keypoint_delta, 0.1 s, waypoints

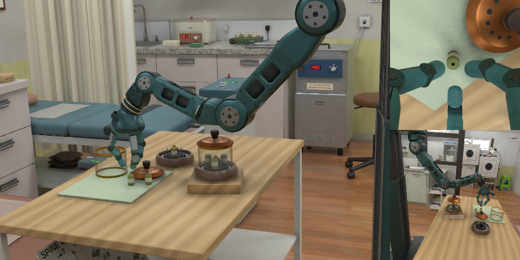R -208 507 1699, 0 100 1, 99 0 -12, 28, tips 0 -22 152, 19 11 152, -20 11 152. Base. Camera 1385, -1 24 97, 100 4 0

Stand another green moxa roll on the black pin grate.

R499502498504499500495499501i500500500m500500500 B500500500
